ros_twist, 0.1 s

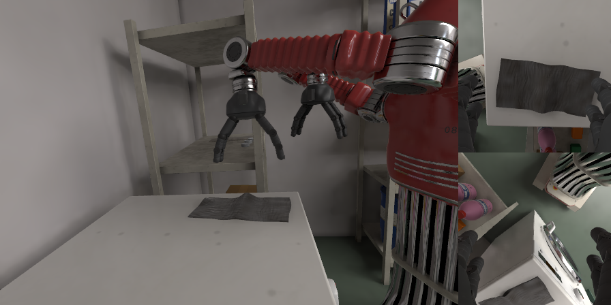R 362 -158 1007, 0 -1 -100, -54 84 -1, 126, tips 18 -74 147, 18 74 147, -18 74 147, -18 -74 147. L 634 -23 999, 8 19 -98, 93 -37 0, 126, tips 18 74 146, 18 -74 146, -18 -74 147, -18 74 146. Camera 790 500 1130, -20 -96 -21, -97 22 -9

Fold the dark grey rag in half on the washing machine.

finished: true
